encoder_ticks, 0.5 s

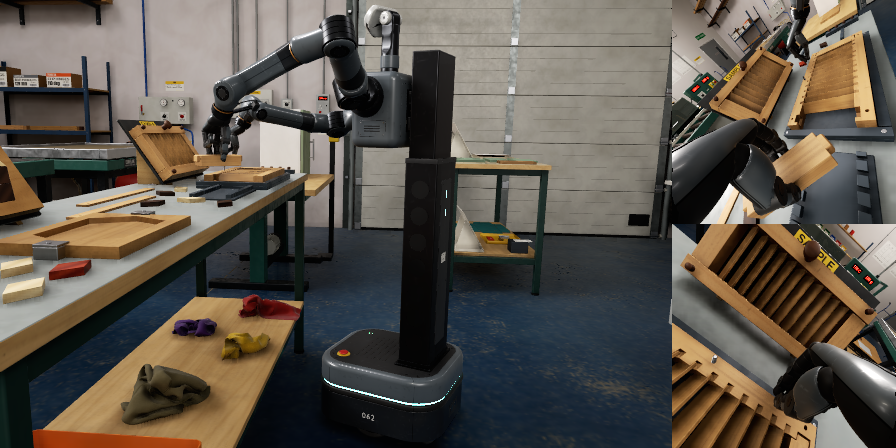R joints 68 13 -54 72 42 -76 41, 662 100 931, -9 -5 -99, 92 38 -10, 0, tips 17 40 123, 24 51 125, 6 49 124, -13 41 61. L joints 66 132 -84 126 127 -34 -32, 412 470 964, 0 0 -100, -91 41 0, 38, tips 17 -20 124, 26 -74 125, 6 -74 124, -14 -43 56. Torso joints 618. Base. Camera -727 1844 1051, 46 -87 -17, -88 -47 2
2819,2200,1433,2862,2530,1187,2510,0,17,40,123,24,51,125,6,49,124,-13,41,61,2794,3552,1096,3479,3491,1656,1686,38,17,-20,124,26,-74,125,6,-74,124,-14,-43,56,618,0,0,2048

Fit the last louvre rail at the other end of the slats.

2819,2200,1433,2862,2530,1187,2510,0,17,43,122,24,49,124,6,49,124,-13,41,61,2849,3444,1115,3462,3543,1560,1533,24,24,-66,104,24,-48,117,6,-51,115,-13,-43,56,618,0,0,2048
